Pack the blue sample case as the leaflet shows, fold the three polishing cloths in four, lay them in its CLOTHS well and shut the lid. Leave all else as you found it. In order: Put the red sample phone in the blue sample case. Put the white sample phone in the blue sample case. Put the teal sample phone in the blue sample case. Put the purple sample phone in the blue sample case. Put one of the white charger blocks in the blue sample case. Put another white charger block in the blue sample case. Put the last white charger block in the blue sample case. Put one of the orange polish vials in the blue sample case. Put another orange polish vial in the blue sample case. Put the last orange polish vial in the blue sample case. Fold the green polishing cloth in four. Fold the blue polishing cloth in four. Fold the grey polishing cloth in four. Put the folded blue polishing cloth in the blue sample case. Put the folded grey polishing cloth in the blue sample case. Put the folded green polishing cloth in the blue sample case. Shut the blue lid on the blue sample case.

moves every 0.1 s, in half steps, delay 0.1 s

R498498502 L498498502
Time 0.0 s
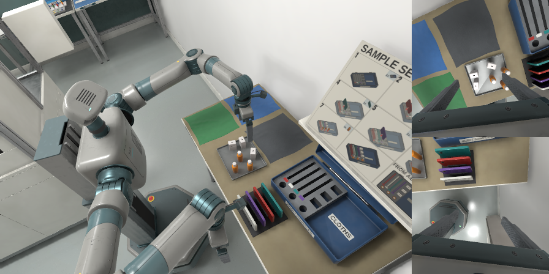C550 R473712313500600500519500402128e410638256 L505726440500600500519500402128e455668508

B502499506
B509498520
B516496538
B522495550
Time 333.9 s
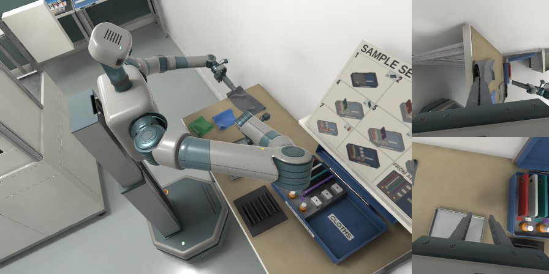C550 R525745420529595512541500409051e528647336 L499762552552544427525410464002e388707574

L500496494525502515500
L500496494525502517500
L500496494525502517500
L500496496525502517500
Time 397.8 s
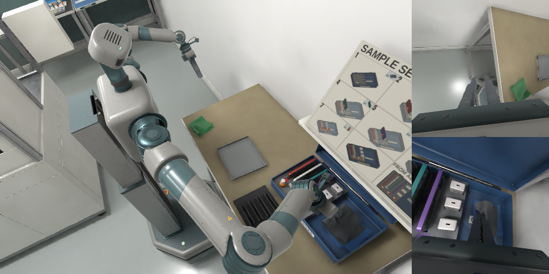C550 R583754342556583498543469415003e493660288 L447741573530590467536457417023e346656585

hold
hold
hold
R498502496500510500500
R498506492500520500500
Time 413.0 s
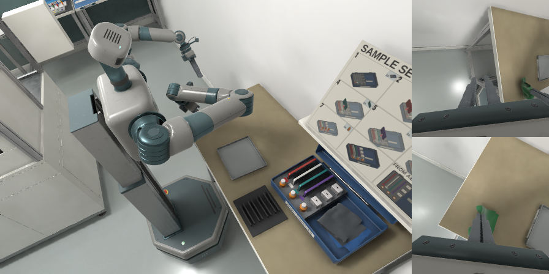C550 R447749494529593523568497427003e503684442 L447741573530589467536457417023e346656585

hold
R502494496
R504490494500502498500
R508484492
R512478491500504500500
R519472489500504500500
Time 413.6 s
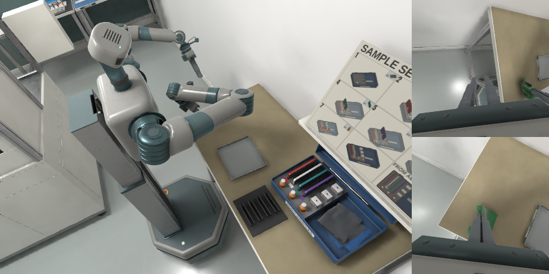C550 R447748494530593523567496426003e503683442 L447741573530589467536457417023e346656585

R523468487500506500500e520460493
R523466487500506500500e524438497
R523464487500506500500e520442497
R521468487500506500500e520460491
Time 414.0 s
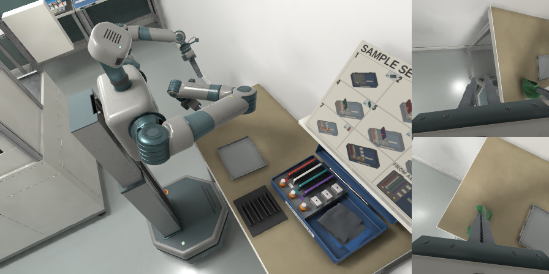C550 R451743492530593522565497424003e507677440 L447741573530589467536457417023e346655585

R519472489e517474489
R515478489500504500500e512474493
R510482493e506472498
Re504478500
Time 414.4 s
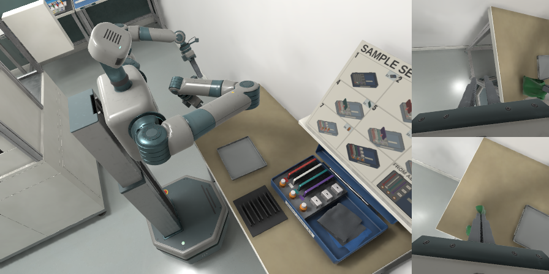C550 R455738491531593521563497422003e510671439 L447741573530589467536457417023e346656584

hold
hold
hold
hold
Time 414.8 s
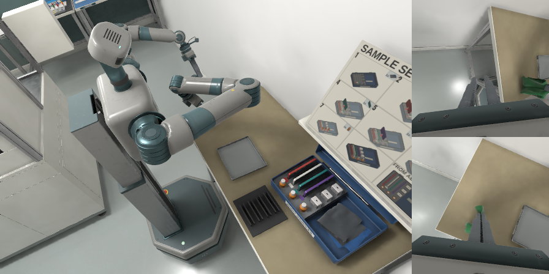C550 R455737490531593521563497422003e510668439 L447741573530589467536457417023e346655585

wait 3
R504494496
R510490495500502500500
R520484491500504500500
R529480489500508500500
R537474488500508500500e521460479
